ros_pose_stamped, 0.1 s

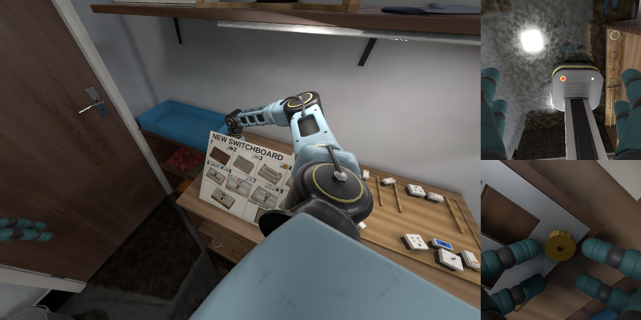R 466 -540 42, 3 -4 -100, 69 72 0, 32, tips 18 -24 109, 19 24 109, -19 21 109, -19 -21 108. L 523 142 271, 0 0 -100, 0 -100 0, 112, tips 19 66 131, 19 -66 131, -19 -66 131, -19 66 131. Base. Head -54 46. Camera 101 -67 624, 40 -57 -72, -81 -58 0
right_pose: {position: {x: 0.4657, y: -0.5402, z: 0.0421}, orientation: {x: 0.372, y: 0.928, z: -0.011, w: 0.023}}
right_gripper: {position: 0.0323}
right_thumb: {thumb_x: 0.0184, thumb_y: -0.0241, thumb_z: 0.1091}
right_index: {index_x: 0.0186, index_y: 0.0244, index_z: 0.1089}
right_middle: {middle_x: -0.0186, middle_y: 0.0214, middle_z: 0.1085}
right_ring: {ring_x: -0.0186, ring_y: -0.0213, ring_z: 0.1077}
left_pose: {position: {x: 0.5228, y: 0.1416, z: 0.2710}, orientation: {x: -1.000, y: 0.000, z: 0.001, w: 0.001}}
left_gripper: {position: 0.1117}
left_thumb: {thumb_x: 0.0186, thumb_y: 0.0661, thumb_z: 0.1310}
left_index: {index_x: 0.0186, index_y: -0.0661, index_z: 0.1310}
left_middle: {middle_x: -0.0186, middle_y: -0.0661, middle_z: 0.1310}
left_ring: {ring_x: -0.0186, ring_y: 0.0661, ring_z: 0.1310}
base: {forward: 0.0000, left: 0.0000, turn_left: 0.000}
head: {pan: -0.949, tilt: 0.799}

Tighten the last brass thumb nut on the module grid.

right_pose: {position: {x: 0.4711, y: -0.5294, z: 0.0419}, orientation: {x: 0.058, y: 0.998, z: -0.004, w: 0.028}}
right_gripper: {position: 0.0308}
right_thumb: {thumb_x: 0.0184, thumb_y: -0.0237, thumb_z: 0.1090}
right_index: {index_x: 0.0186, index_y: 0.0232, index_z: 0.1088}
right_middle: {middle_x: -0.0186, middle_y: 0.0228, middle_z: 0.1094}
right_ring: {ring_x: -0.0186, ring_y: -0.0224, ring_z: 0.1090}
left_pose: {position: {x: 0.5227, y: 0.1415, z: 0.2710}, orientation: {x: -1.000, y: 0.000, z: 0.001, w: 0.001}}
base: {forward: -0.0001, left: 0.0000, turn_left: 0.000}
head: {pan: -0.946, tilt: 0.799}
